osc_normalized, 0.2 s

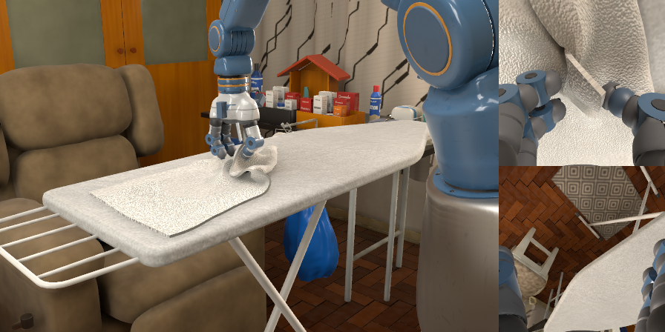R 439 3 1092, 0 0 -100, 0 100 0, 115, tips 0 -72 116, 15 70 117, -15 70 117. L 482 431 933, -2 -3 -100, -62 -78 3, 29, tips 0 25 114, 15 -26 116, -15 -26 116. Camera -496 401 1179, 96 0 -28, 0 -100 -1

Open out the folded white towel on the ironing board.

[0.000, 0.000, 0.000, 0.000, 0.000, 0.000, -1.00, 0.000, 0.000, 0.000, 0.000, 0.000, 0.000, 0.000, 0.000, 0.000, -0.001, -0.006, 0.039, 0.000, 0.000, 0.000, 0.55, 0.000, 0.009, 0.008, 0.000, -0.006, 0.007, 0.000, -0.007, 0.009]
